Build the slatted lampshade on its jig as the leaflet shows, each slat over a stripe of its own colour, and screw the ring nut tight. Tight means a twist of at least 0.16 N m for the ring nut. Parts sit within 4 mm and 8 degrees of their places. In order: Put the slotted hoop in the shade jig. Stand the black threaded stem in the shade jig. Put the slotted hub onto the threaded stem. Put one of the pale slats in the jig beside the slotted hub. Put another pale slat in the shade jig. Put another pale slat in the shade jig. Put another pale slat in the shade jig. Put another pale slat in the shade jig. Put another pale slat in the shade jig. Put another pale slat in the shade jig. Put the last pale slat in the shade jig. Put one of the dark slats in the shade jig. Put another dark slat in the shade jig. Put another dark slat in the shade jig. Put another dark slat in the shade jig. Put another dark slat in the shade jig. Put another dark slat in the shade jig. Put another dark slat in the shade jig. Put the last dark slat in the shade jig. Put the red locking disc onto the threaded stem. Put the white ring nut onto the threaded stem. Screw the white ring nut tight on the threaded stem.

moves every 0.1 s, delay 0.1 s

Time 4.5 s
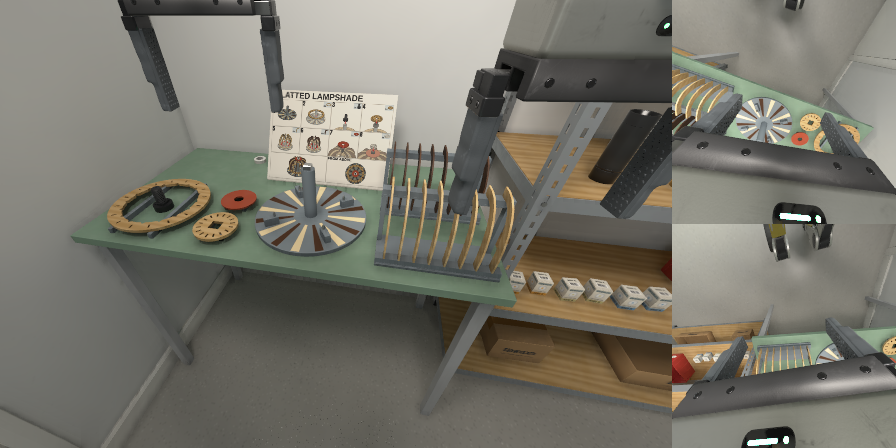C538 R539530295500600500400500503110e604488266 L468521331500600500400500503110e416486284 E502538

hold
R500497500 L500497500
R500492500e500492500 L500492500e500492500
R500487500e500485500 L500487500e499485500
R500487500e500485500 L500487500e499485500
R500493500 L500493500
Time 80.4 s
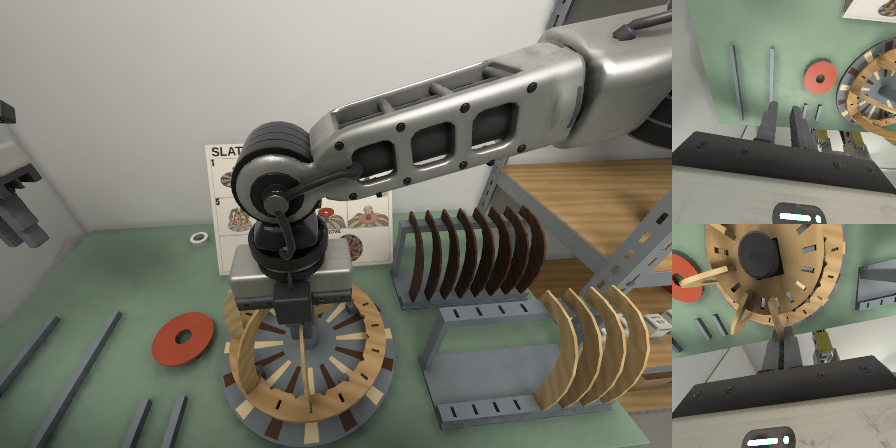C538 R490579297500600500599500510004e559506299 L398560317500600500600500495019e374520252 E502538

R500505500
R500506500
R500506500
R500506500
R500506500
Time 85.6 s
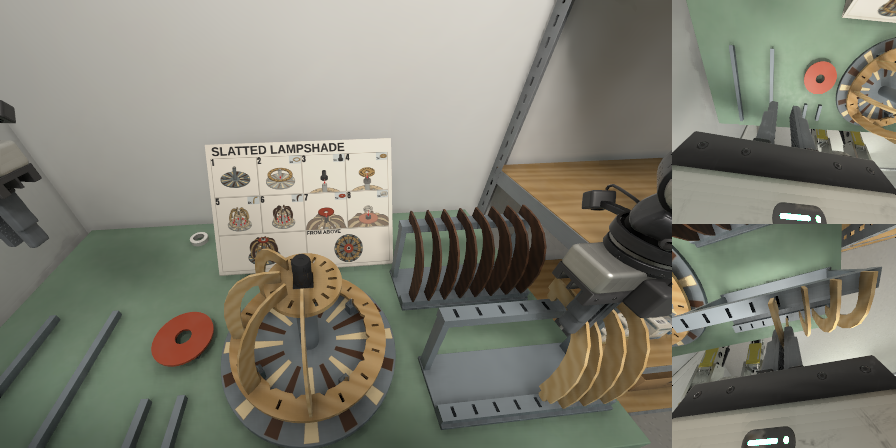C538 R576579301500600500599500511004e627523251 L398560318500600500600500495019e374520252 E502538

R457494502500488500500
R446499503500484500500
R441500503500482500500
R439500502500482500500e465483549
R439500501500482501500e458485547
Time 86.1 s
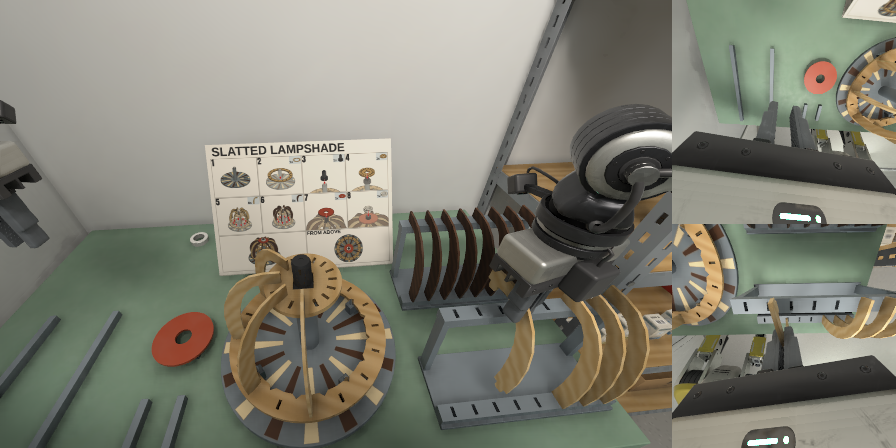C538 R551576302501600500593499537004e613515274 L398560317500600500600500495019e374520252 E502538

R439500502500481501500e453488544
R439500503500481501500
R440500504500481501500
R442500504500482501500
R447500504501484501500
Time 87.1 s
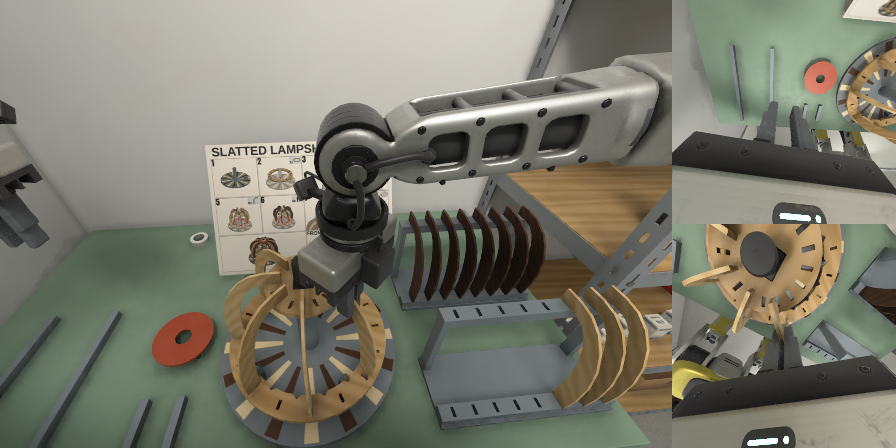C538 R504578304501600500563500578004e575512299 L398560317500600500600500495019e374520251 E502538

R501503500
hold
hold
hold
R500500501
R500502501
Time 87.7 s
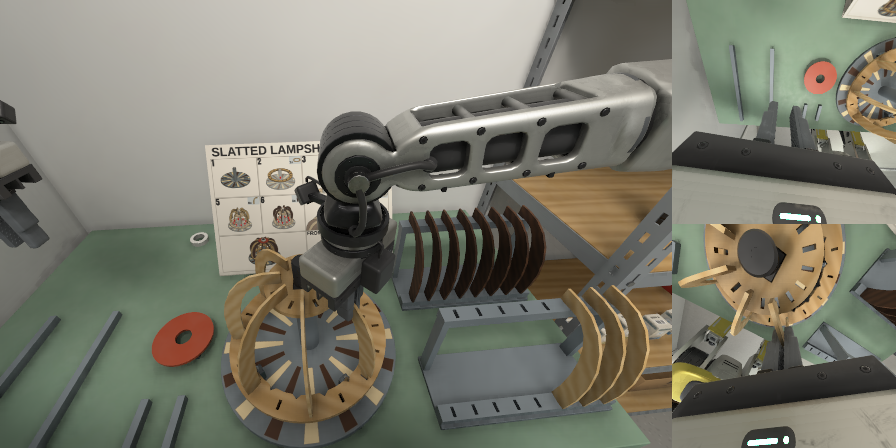C538 R504579304500600501563500578004e575513299 L398560317500600500600500495019e374520252 E502538

R500505501
R500506500
R500506500
R500506500
R500506500
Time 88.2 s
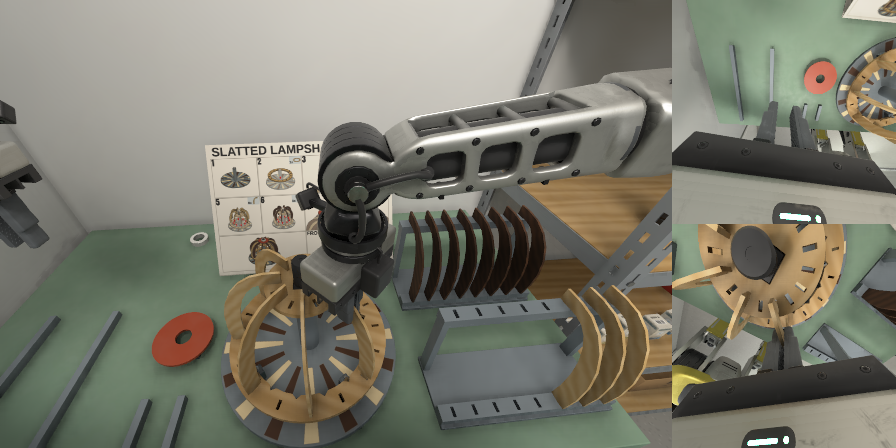C538 R504582305500600501563500578004e575514300 L398560317500600500600500495019e374520252 E502538

R500505500
R500505500
R500504500
hold
hold
R500500500
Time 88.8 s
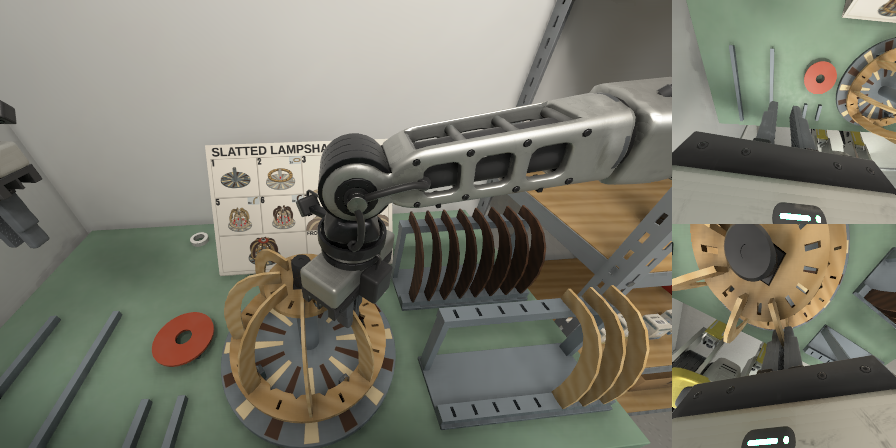C538 R504583305500600501563499578004e575515300 L398560317500600500600500495019e374520251 E502538

hold
hold
hold
R500500500500500500516
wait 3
R500499500
R500496500
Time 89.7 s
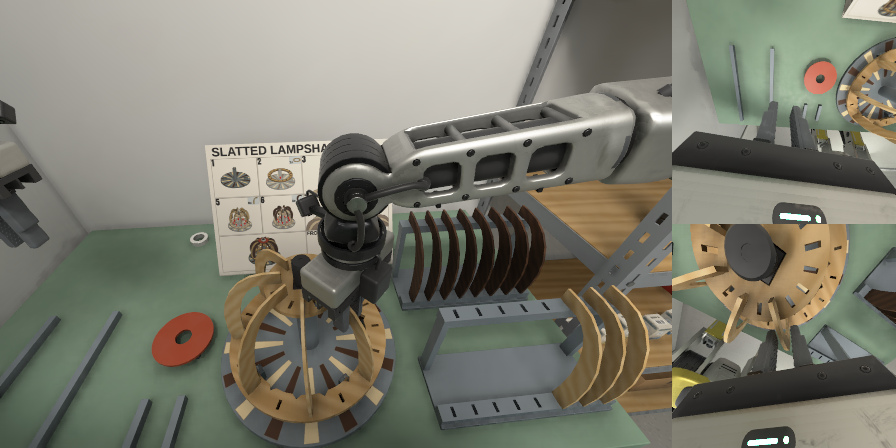C538 R504583304500600501563500578020e575515300 L398560317500600500600500495019e374520252 E502538

R501488500
R501475500
R503464500499501500500
R512463499499504500500
R525470498500507500500
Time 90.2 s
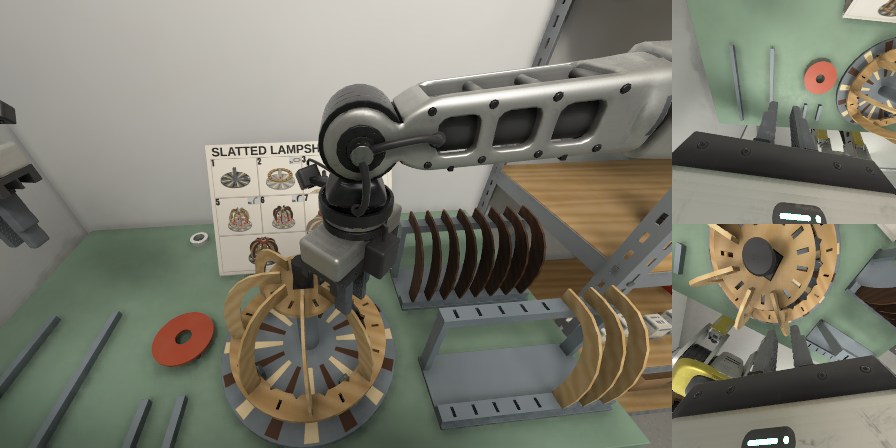C538 R506570304500600500565500576020e578509297 L398560317500600500600500495019e374520252 E502538

R542483498500511500500
R554493498500515500500
R560499497499516499500
R561500497499516499500e550507465
R561500498500517500500e548508459
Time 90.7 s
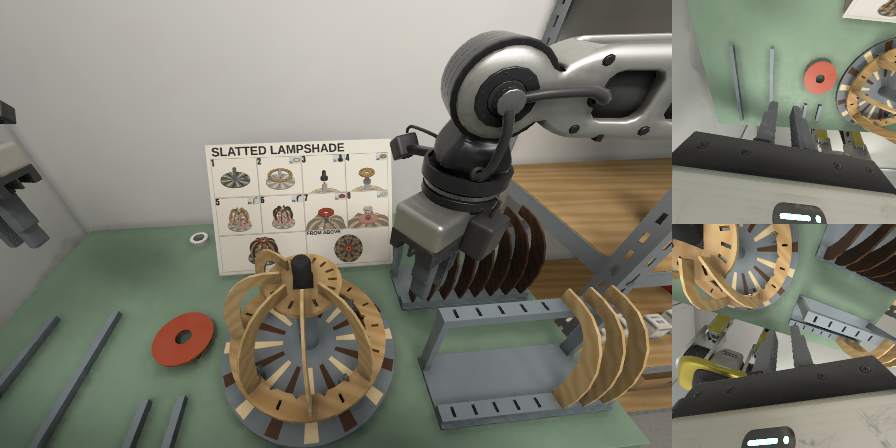C538 R534565303500600500582500557020e603510283 L398560317500600500600500495019e374520251 E502538

R561500499500517500500e544511456
R562500499500517499500e539515455
R562501498500517499500e533517454
R562504498500517499500e528519454
R560509498500516499500e522520456
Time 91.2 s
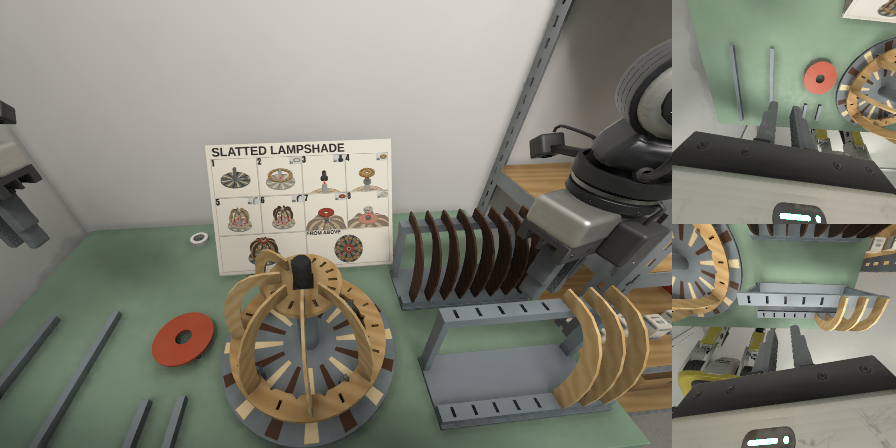C538 R566565303500600500596500528020e623518259 L398560317500600500600500495019e374521252 E502538

R555519498499515500500
R545529498499512500500
R528538499500508499500
R513540500
R504534500500501499500
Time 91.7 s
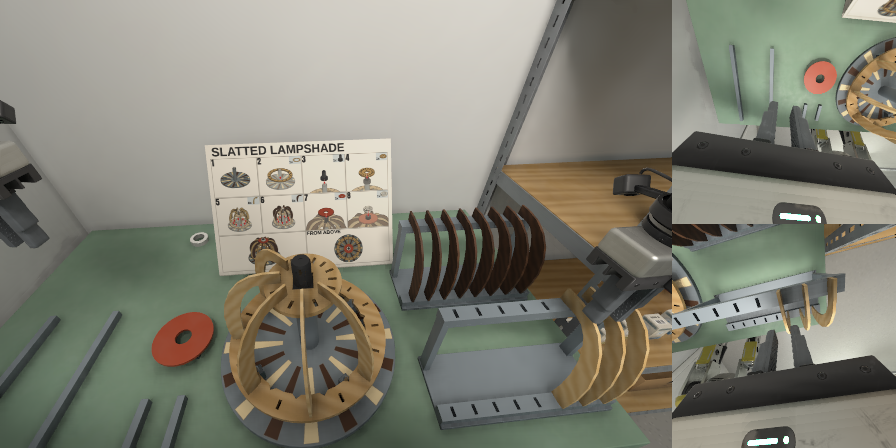C538 R586581302500600500599500510020e629527244 L398560317500600500600500495019e373520252 E502538

R501525500
R500515500
R500508500
hold
hold
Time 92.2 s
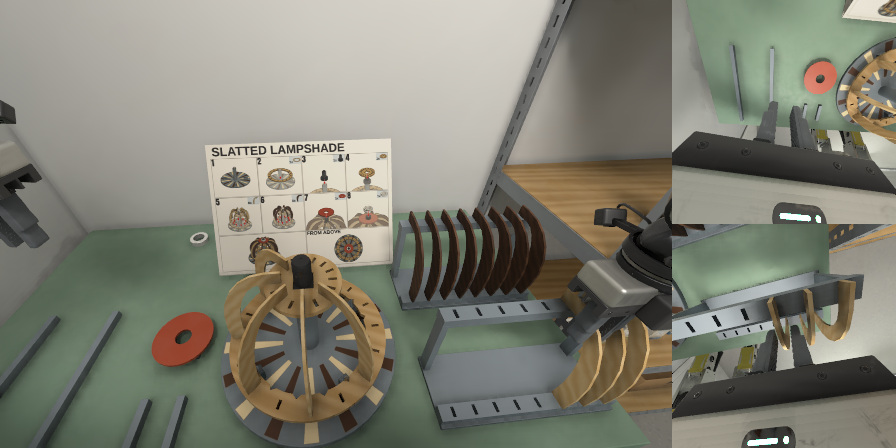C538 R586589302500600500599500510020e629529244 L398560317500600500600500495019e374520252 E502538

hold
R500500500500500500480
hold
hold
hold
R500498500
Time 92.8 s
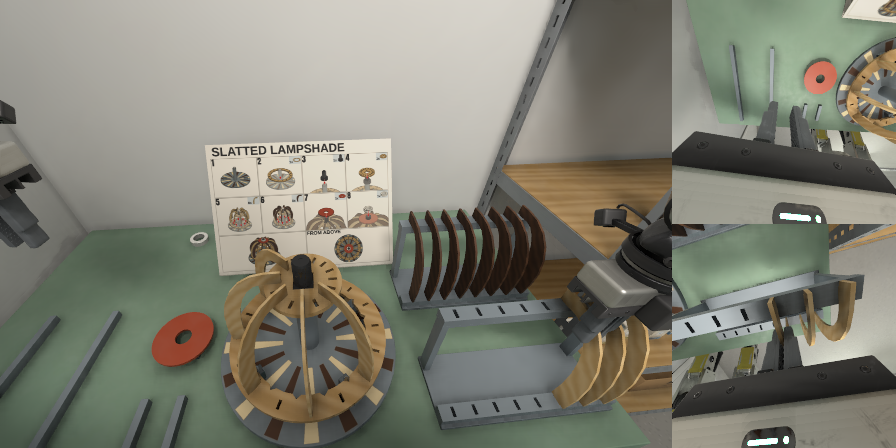C538 R586589302500600500599500510004e629529244 L398560317500600500600500495019e374520252 E502538

R500494500
R500485500
R499471501500499500500
R495458500500495500500
R484451500500485500500
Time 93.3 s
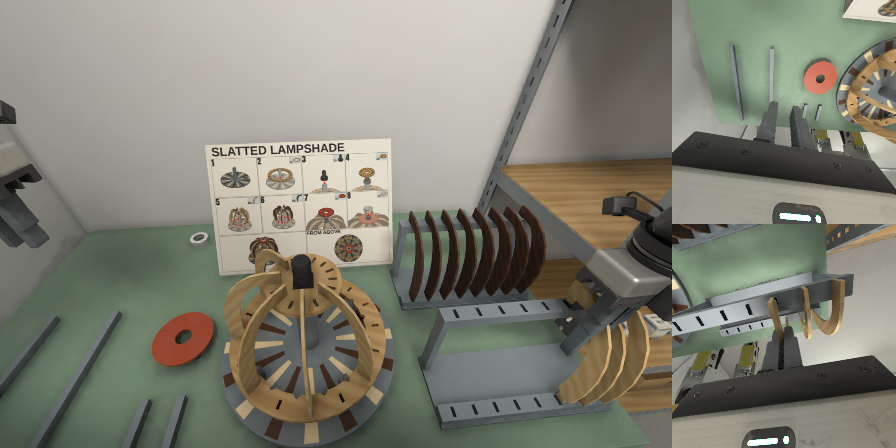C538 R586580302500600500599500511004e629527245 L398560317500600500600500495019e374520252 E502538

R472448500500475500500e492477522
R461448504499466500500
R455450508499461500500
R451458512500460500500
R449468515500461500500
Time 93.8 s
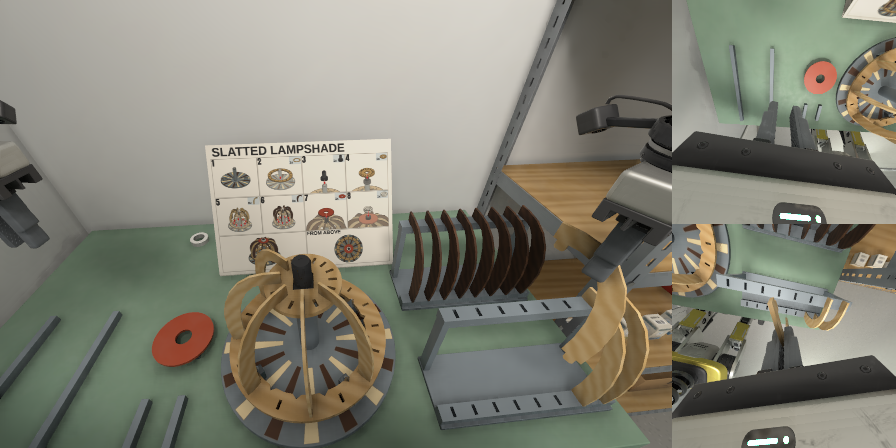C538 R568553304500600500578500562004e620513262 L398560317500600500600500495019e374520252 E502538

R446483518500463500500e466477542
R444494520500465501500
R443500520500468501500
R441504519501471501500
R439511518501474501500
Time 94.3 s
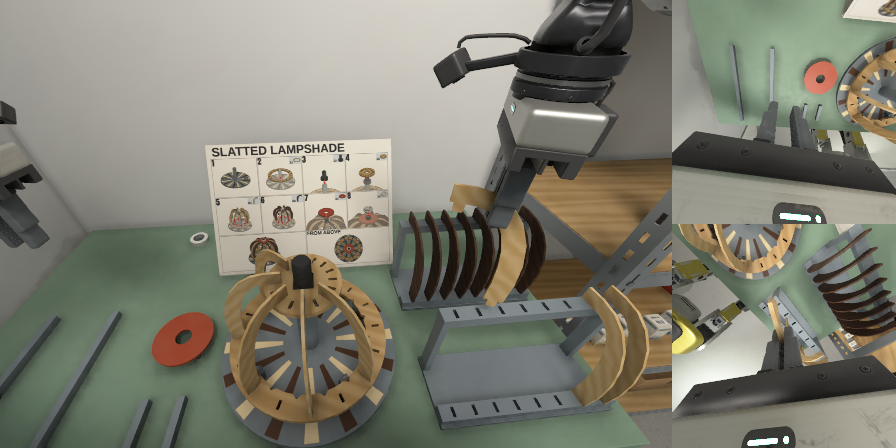C538 R538546313500600499524500597004e599505284 L398560317500600500600500495019e374520252 E502538

R440521516501478500500e451502532
R445533512501483500500e455508527
R455543509501488501500e464516522
R473548505500493501500
R489548503
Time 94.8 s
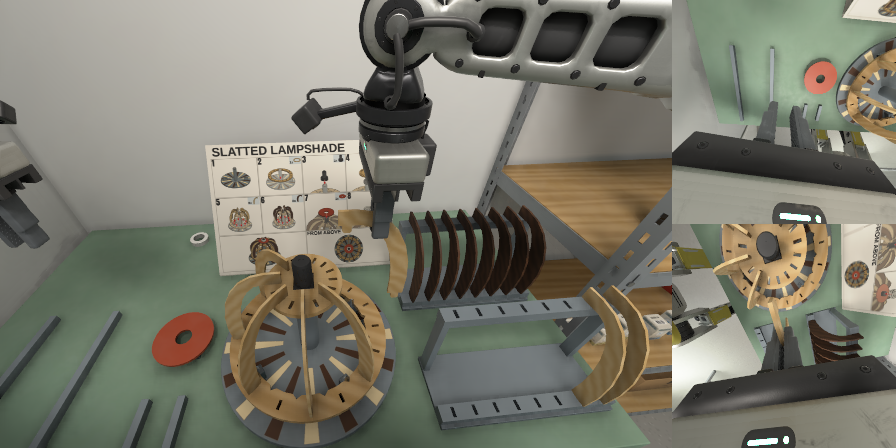C538 R510562320500600500491500600004e578510298 L398561317500600500600500495019e374520252 E502538

R498541501501500501500
R501531500
R501519500
R500509500
R500503500
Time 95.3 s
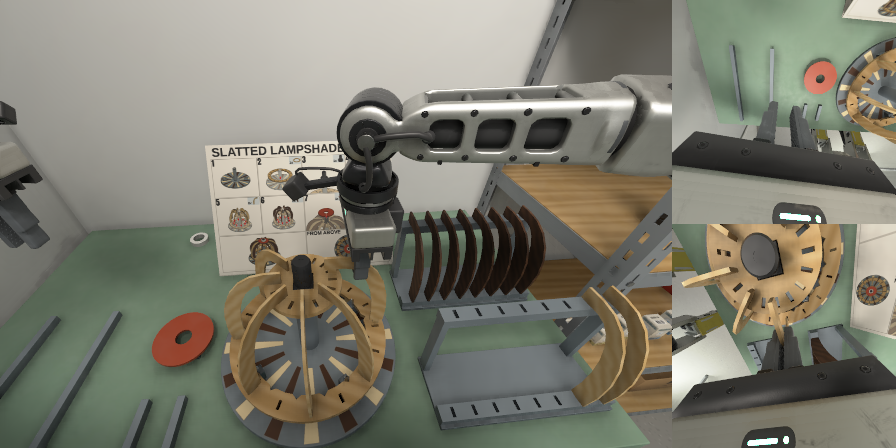C538 R509578320500600501490499599004e578518299 L398561317500600500600500495019e374521251 E502538

hold
hold
R501500501
R501501501
R501503501500500499500
R501504500
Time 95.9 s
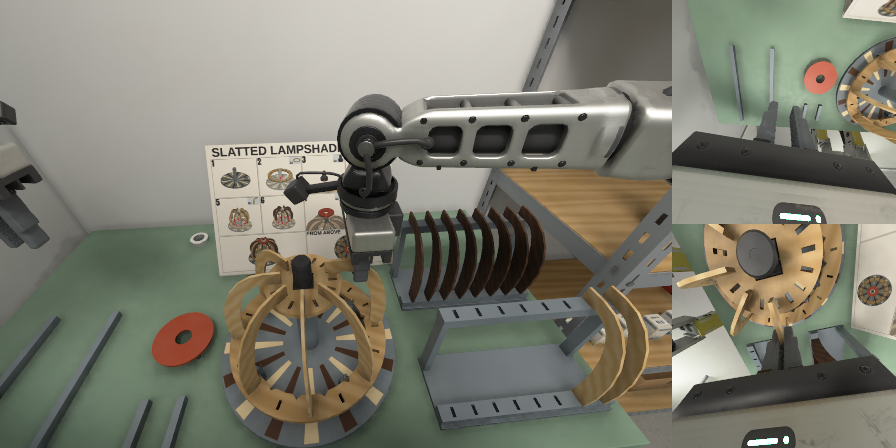C538 R509579320500600501490499599004e578518300 L398561317500600500600500495019e373521252 E502538

R500505500
R500506500
R500506500
R500506500
R500506500
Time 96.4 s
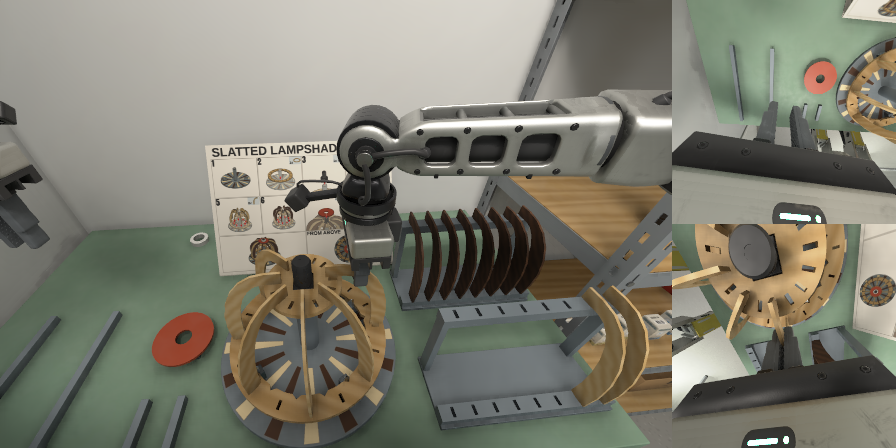C538 R509582320500600501490499599004e578519300 L398561317500600500600500495019e374521251 E502538

R500506500
R500504500
hold
hold
R500500500
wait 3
R500500500500500500517
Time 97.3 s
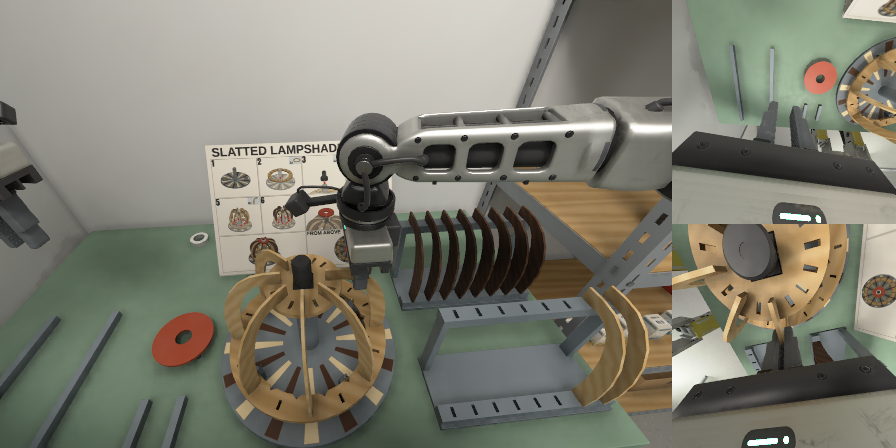C538 R509584320500600501490499599004e578520300 L398561317500600500600500495019e374521251 E502538

hold
hold
hold
R500499500
R500496500
R500488500
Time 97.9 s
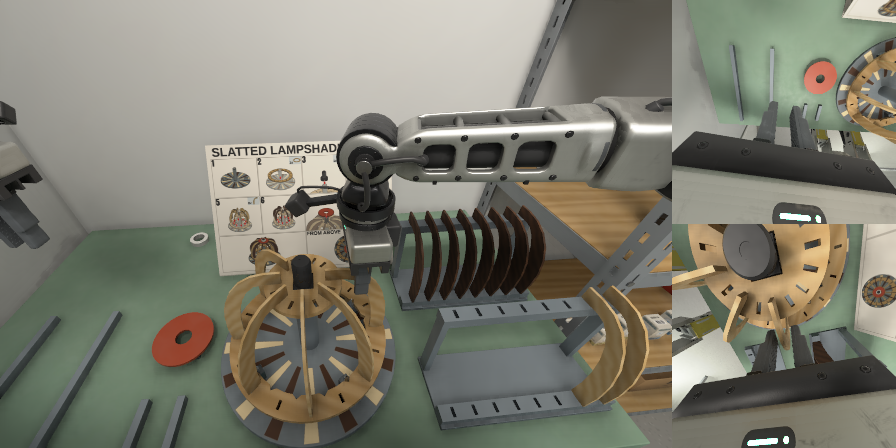C538 R509583320500600501490500599021e578520300 L398561317500600500600500495019e374521251 E502538

R501474500
R504465500500502500500
R511467498500506500500
R522475496500512500500
R537486493499520500500
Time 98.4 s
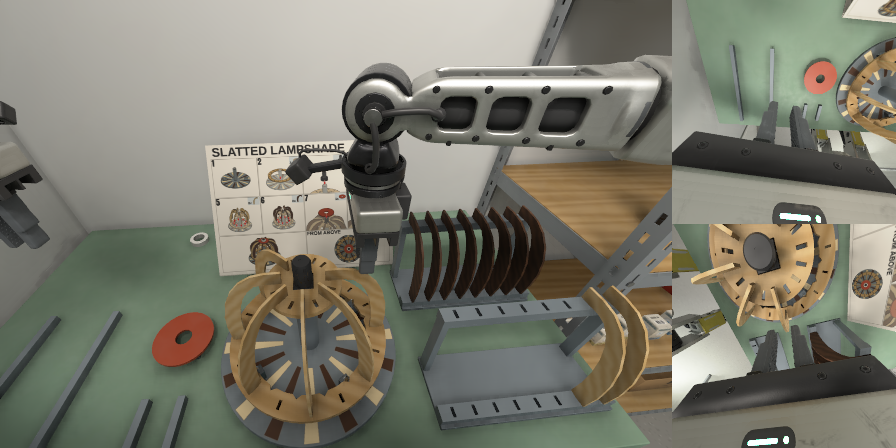C538 R512569319500600501496499600021e583513297 L398561317500600500600500495019e374521251 E502538

R548495491499526500500
R554500489500529500500
R556500489500530500500e546500467
R556500489500530500500
R556500489499530500500
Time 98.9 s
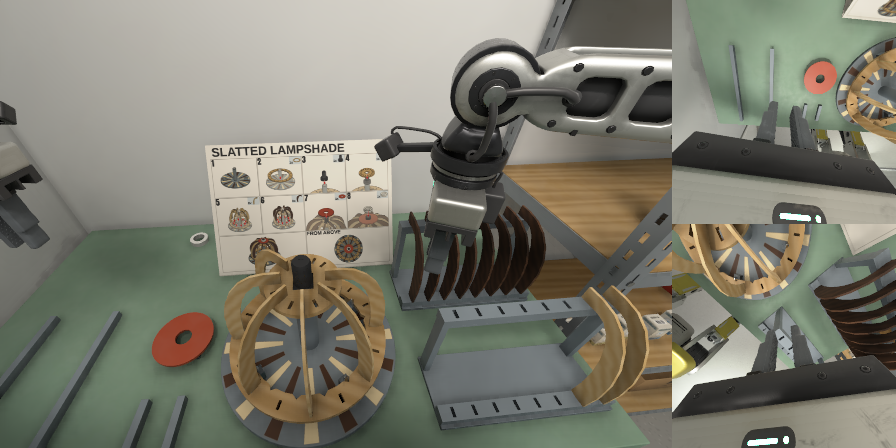C538 R539567315500600501544500590021e606513281 L398561317500600500600500495019e374521251 E502538

R556501489499529499500
R556500488499529499500
R555500488500529500500
R555501488500529500500
R556503487500529499500
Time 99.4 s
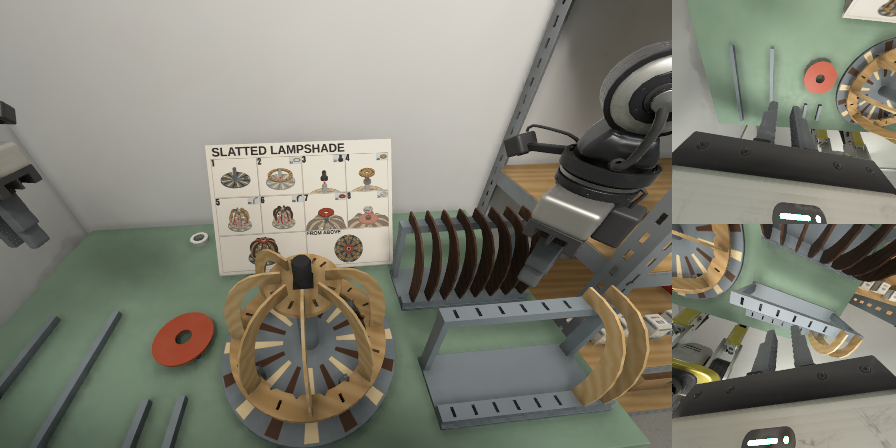C538 R569567309499600500585500553021e624520258 L398560317500600500600500495019e374521252 E502538

R554507488499528499500
R549516489500525500500
R539526491500519500500
R523535495500511499500
R509537498500505499500
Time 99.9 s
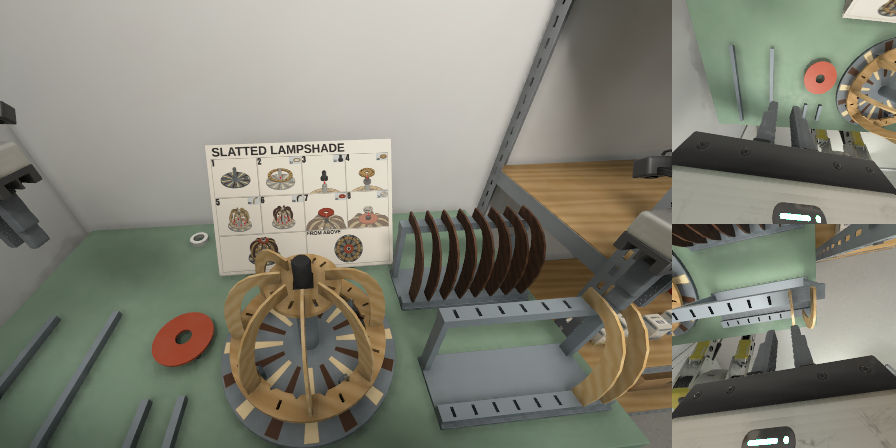C538 R593575303499600500599501512021e630528241 L398560318500600500600500495019e373521252 E502538

R502532500
R500524500
R500514500
R500506500
R500502500
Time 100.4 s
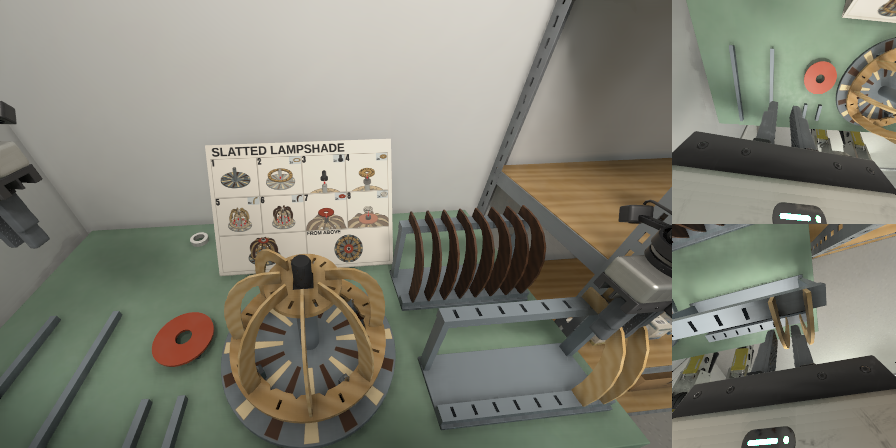C538 R595588303500600500600500510021e630530240 L398560317500600500600500495019e374521251 E502538

hold
hold
R500500500500500500479
hold
hold
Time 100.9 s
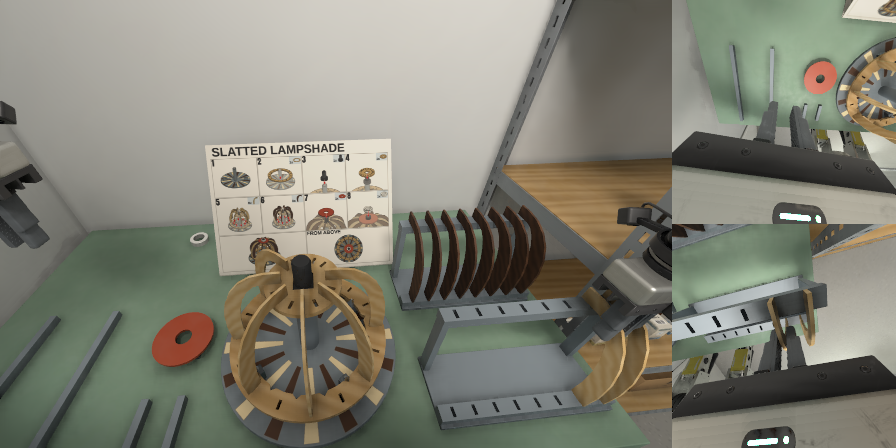C538 R595589303500600500600500510003e630530240 L398560317500600500600500495019e374521251 E502538

hold
hold
R500497500
R500492500
R499479500500499500500
R498466500
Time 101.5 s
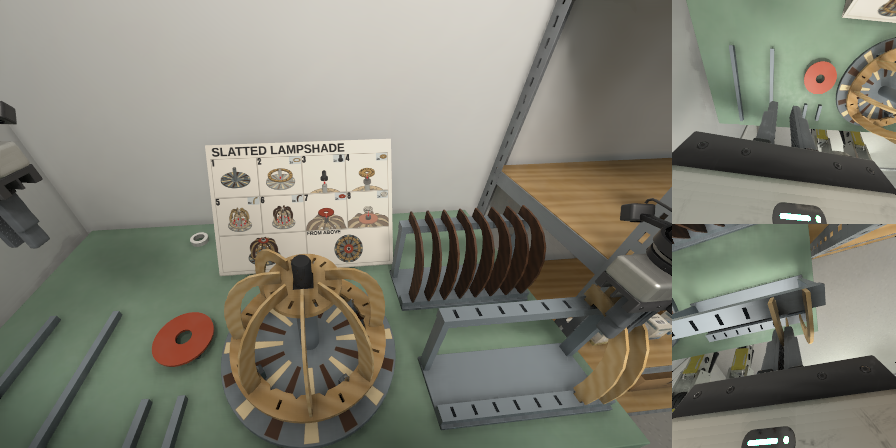C538 R594585303500600500599500510004e630530240 L398560317500600500600500495019e374521251 E502538

R492457501499492500500e498488507
R483453502499484500500e497484515
R470451504500475500500e493479525
R460452505500467500500
R455454508500463500500
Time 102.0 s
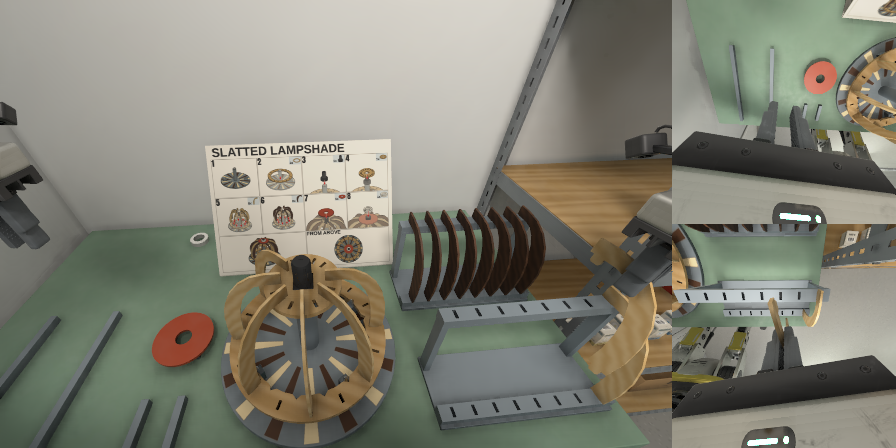C538 R583560304500600500590500544004e627521249 L398561317500600500600500495019e373521252 E502538

R453458510500463500500
R452470512500464500500
R451484514500464500500e473477538
R450494516500465500500
R450498518500466500500
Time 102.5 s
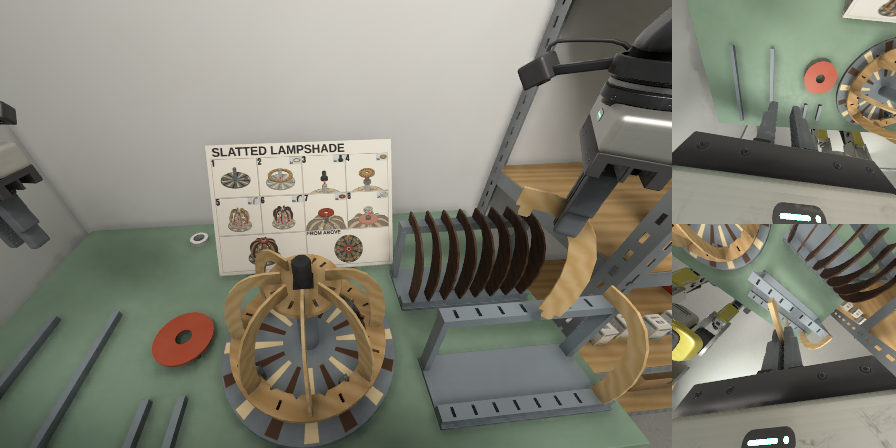C538 R557546311501600500542499591004e614508270 L398561317500600500600500495019e374521252 E502538

R450500519500466501500
R450501521500467501500
R450502521500467501500
R450504522501467500500
R451511522501467500500e457502527
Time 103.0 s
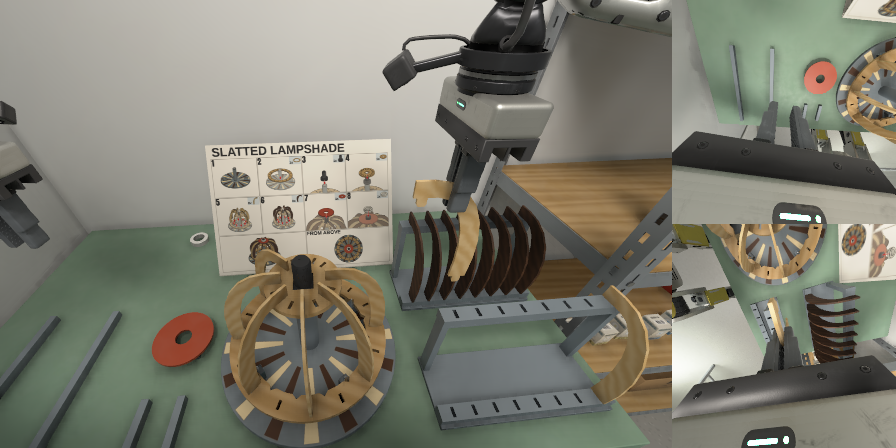C538 R530547321500600500481500598004e593506289 L398560317500600500600500495019e374521251 E502538

R451521522501467501500e457507525
R452533523501467501500
R454541522501467501500
R462546518500472500500
R472546513501479500500
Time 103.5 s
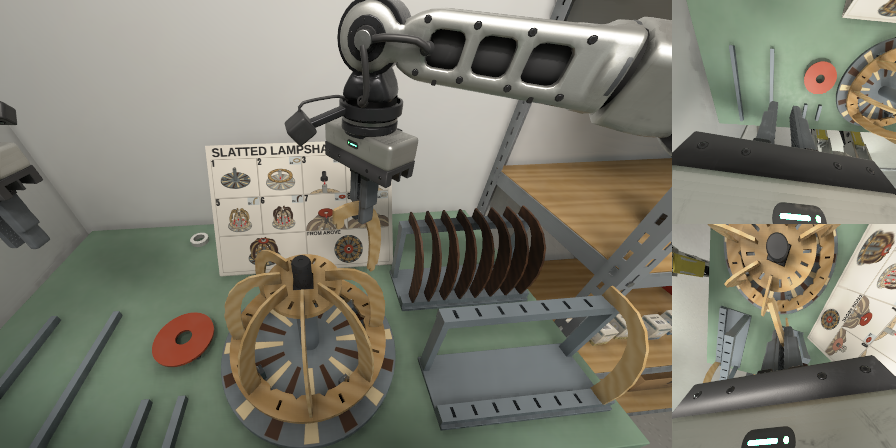C538 R505564332500600499430500571004e570515301 L398561317500600500600500495019e374521251 E502538

R485539508501488500500
R495530504
R500520502
R501511500
R501504500
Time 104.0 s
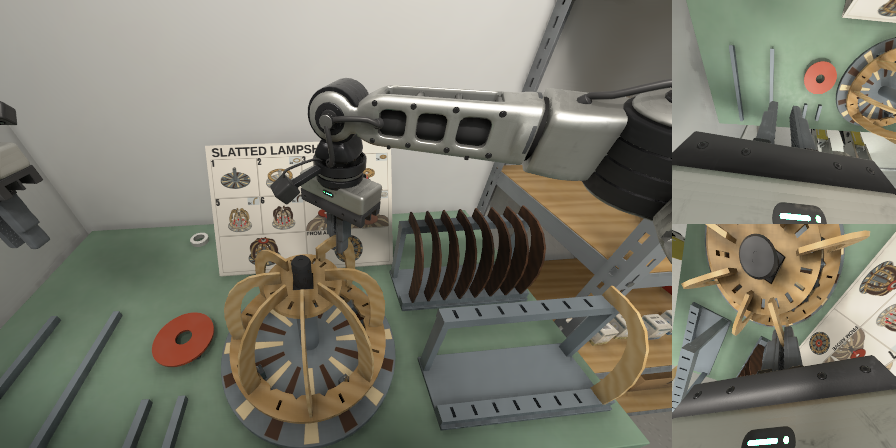C538 R501579334500600500423500563004e566522303 L398561317500600500600500495019e374521251 E502538

R501501500500500500500
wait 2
R500500500
R500502500
R500504500
R500506500
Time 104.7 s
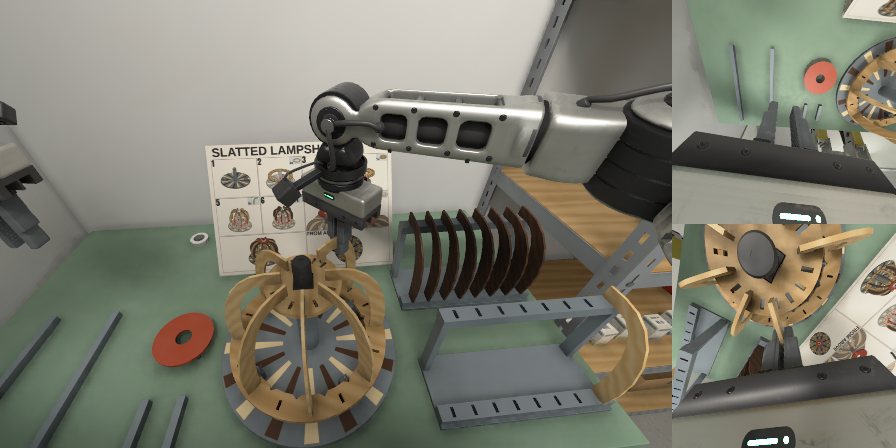C538 R501579334500600500423500563004e566523303 L398561317500600500600500495019e374521251 E502538

R500506500
R500506500500500501500
R500505500
R500505500
R500506500
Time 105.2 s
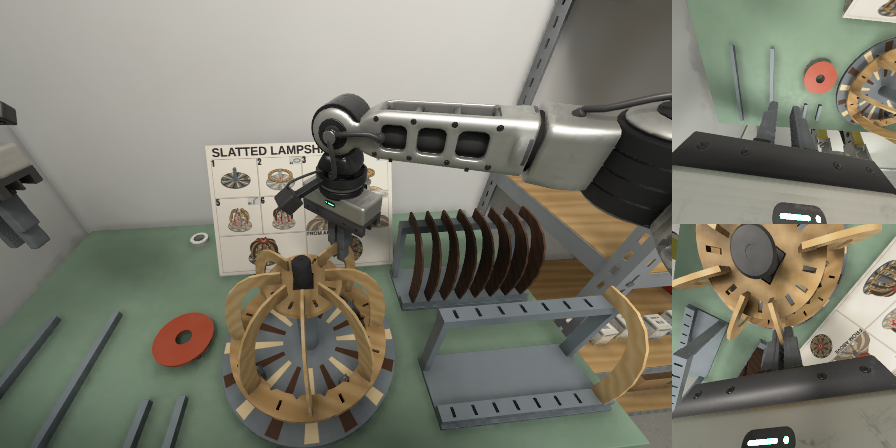C538 R501582334499600500423499563004e567525303 L398561317500600500600500495019e373521251 E502538

hold
R500502500
hold
hold
R500501500500500500517
hold
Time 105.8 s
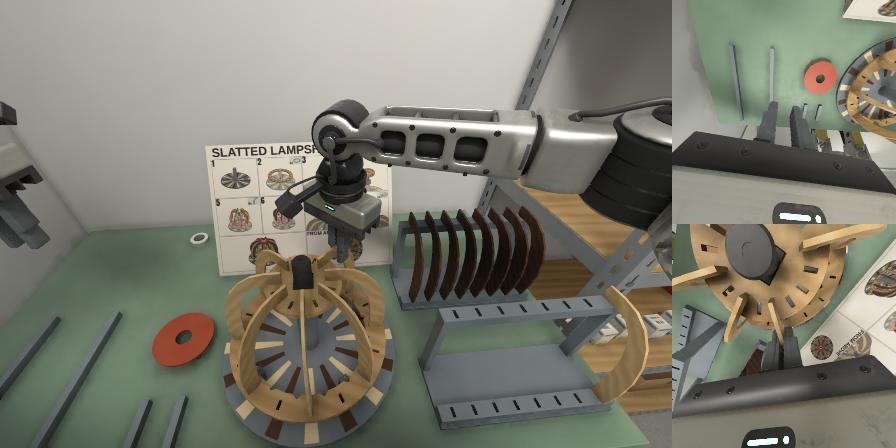C538 R501584334499600500423499563009e567525303 L398561317500600500600500495019e374521252 E502538

hold
hold
R500498500
R500495500
R500486501
R500473500
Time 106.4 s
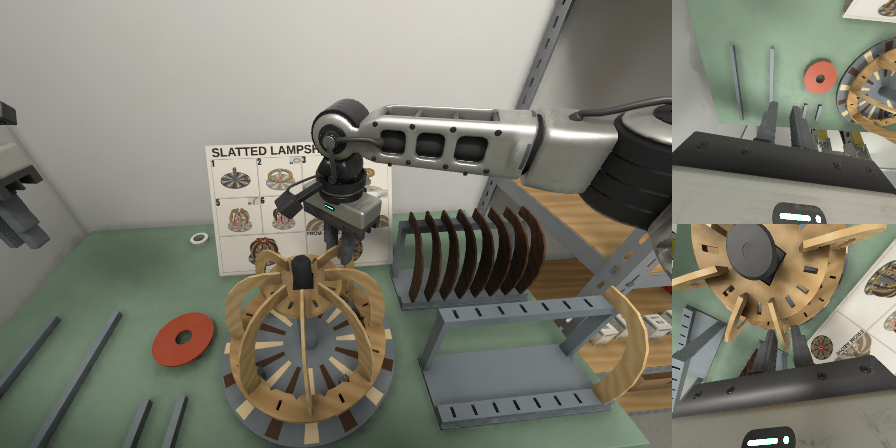C538 R501583334499600500423499563021e567524303 L398561317500600500600500495019e374521251 E502538

R503463499500499500500
R511463496500498500500
R524470493500495500500
R539482489500491499500
R551493485500489499500e548496484
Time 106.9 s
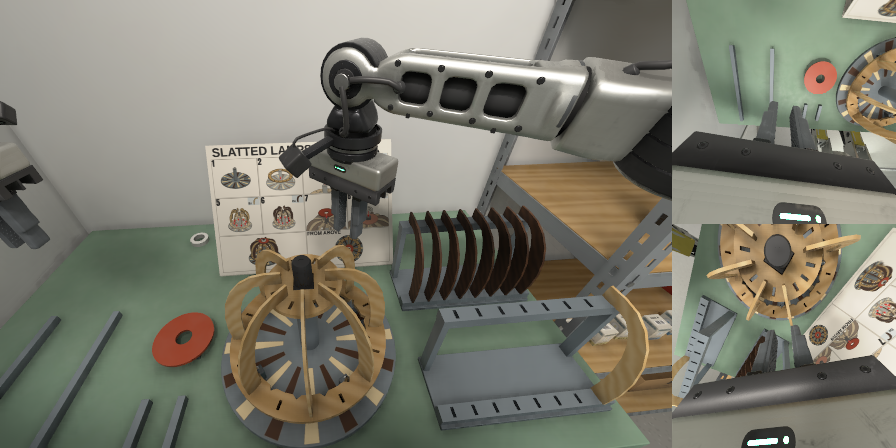C538 R508566332499600501419499559021e576516300 L398561317500600500600500495019e374521251 E502538

R557498483499487500500e554500478
R559500483499487500500e553503474
R559501483499487499500
R559501483500487499500
R559501483500487500500
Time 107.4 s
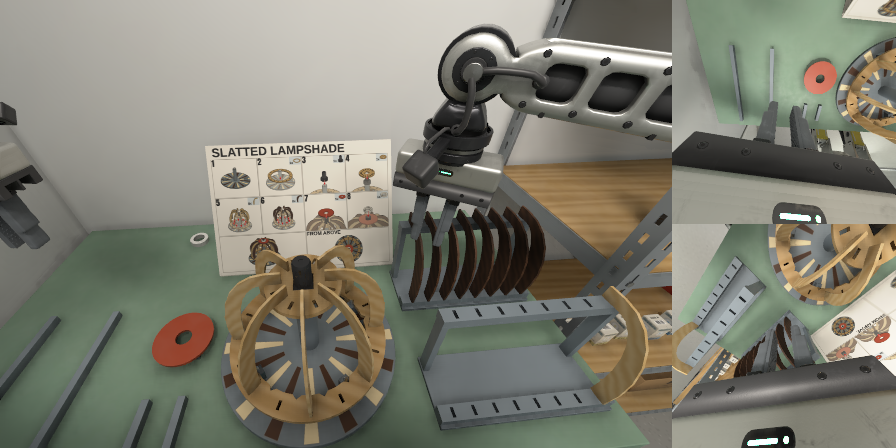C538 R538565324499600500408499539021e604518285 L398561317500600500600500495019e373521251 E502538

R559500483499487500500
R559500483499487499500
R559501482499487499500
R558501482500487499500
R558501482500487499500
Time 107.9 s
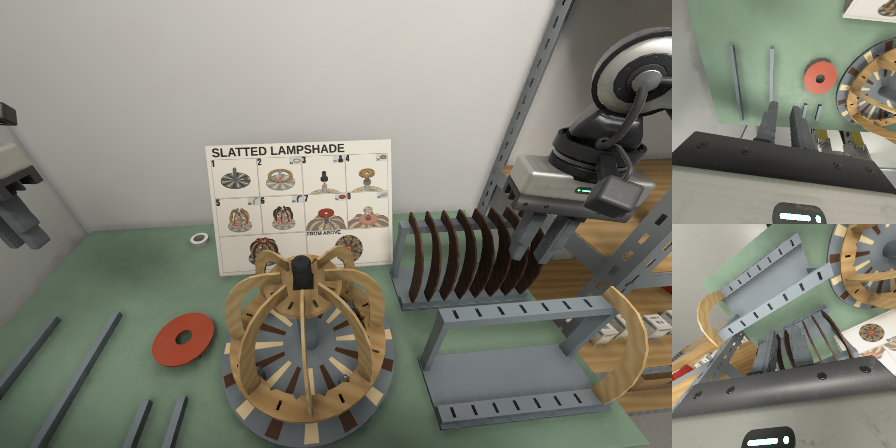C538 R570565314499600500401499515021e623524262 L398561317500600500600500495019e374521251 E502538

R558504481500487499500
R556510482499488499500
R550521483499489499500
R539531486500491499500
R523538491500494500500
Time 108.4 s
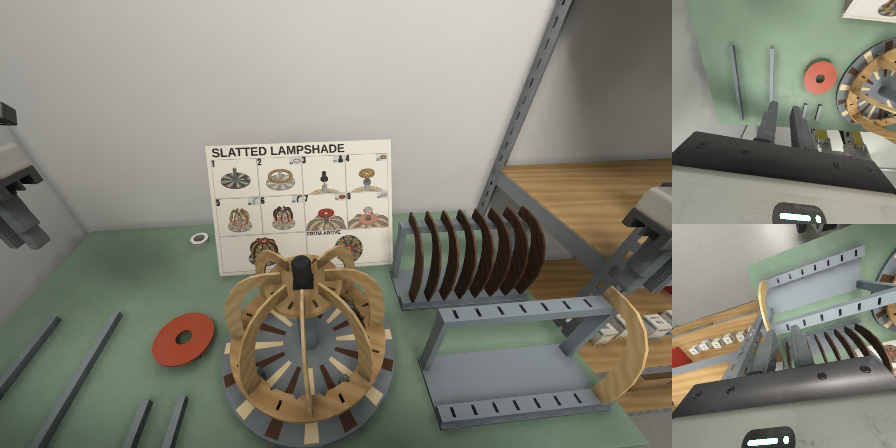C538 R599572305500600500400500494021e630530240 L398561317500600500600500495019e373521251 E502538

R510539496
R503533500
R500524500
R500514500
R500507500
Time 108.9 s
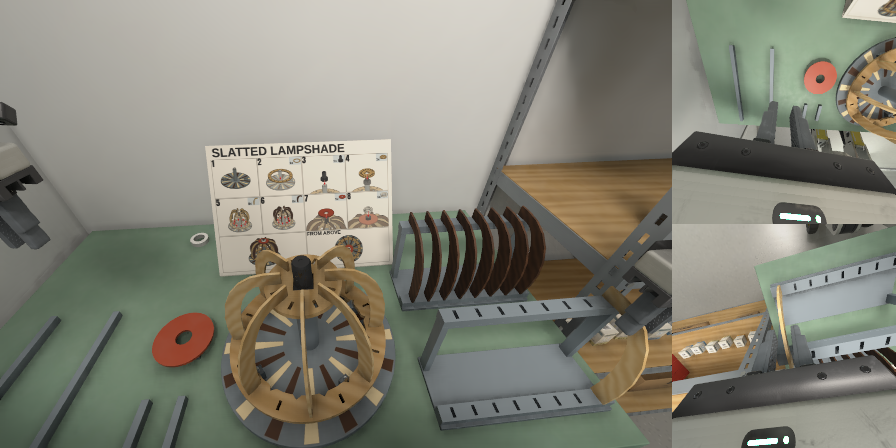C538 R603588304500600500401500490021e630532237 L398561317500600500600500495019e373521251 E502538

hold
hold
hold
R500500500500500500479
hold
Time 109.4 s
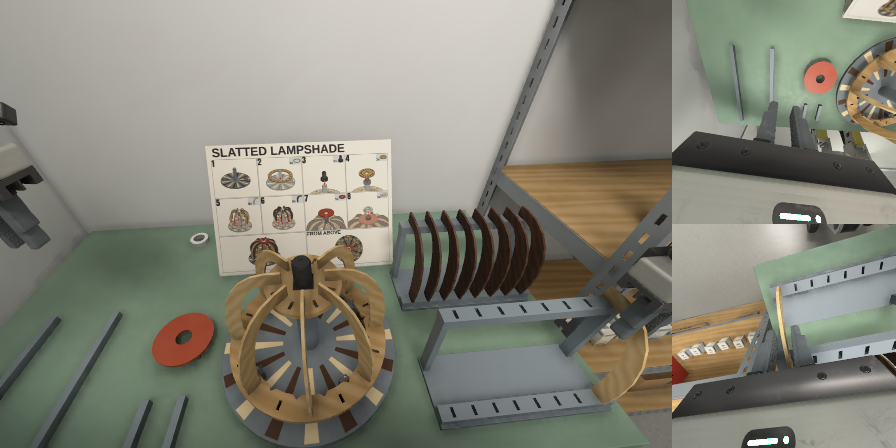C538 R603589304500600500400500490003e630532237 L398561317500600500600500495019e374521251 E502538

hold
hold
R500498500
R500494500
R499485500
R499470500
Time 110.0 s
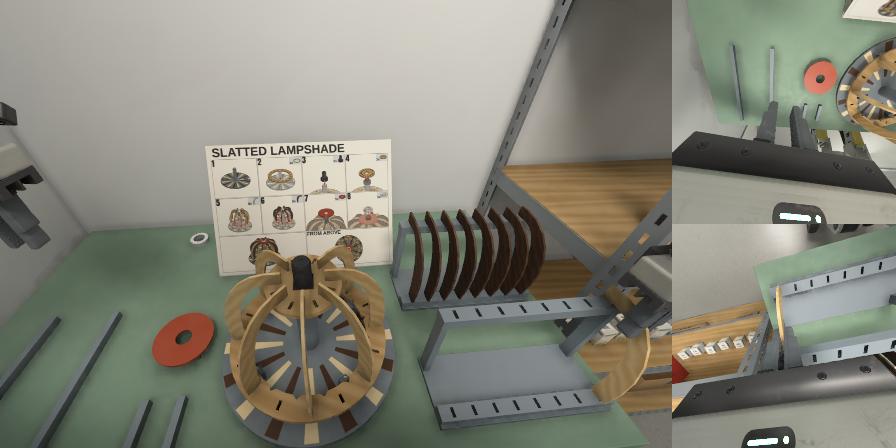C538 R603587304500600500400500490004e630532237 L398561317500600500600500495019e374521251 E502538

R494457501500505500500
R484451503500515500500
R473450505500524500500e495487524
R462449508499532500500e492482535
R456450512499538500500e487477543
